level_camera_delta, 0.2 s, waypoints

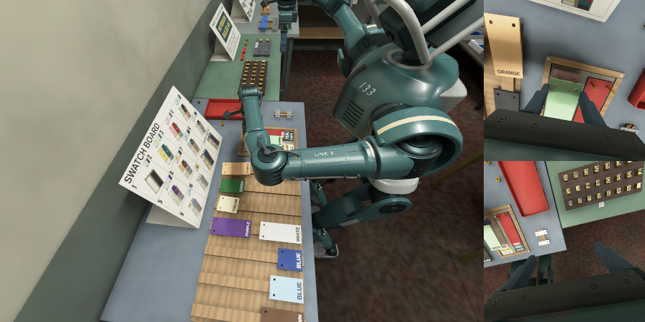R 149 427 950, 0 100 0, 13 0 99, 110. L 3 654 622, 1 100 0, 13 0 99, 57. Base. Camera 1515, -4 79 61, 100 5 0

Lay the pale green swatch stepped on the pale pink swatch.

L496502500500500500489 B500500500
